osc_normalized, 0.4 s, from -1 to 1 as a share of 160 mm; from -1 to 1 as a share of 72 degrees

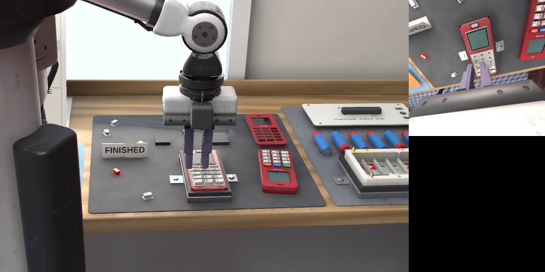R 664 -35 51, 0 0 -100, 51 -86 0, 15. Base. Camera -142 -391 554, 82 35 -46, 42 -91 5

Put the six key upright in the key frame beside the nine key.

[0.134, 0.081, 0.026, 0.000, -0.001, -0.449, 0.73, 0.000, 0.000, 0.000]
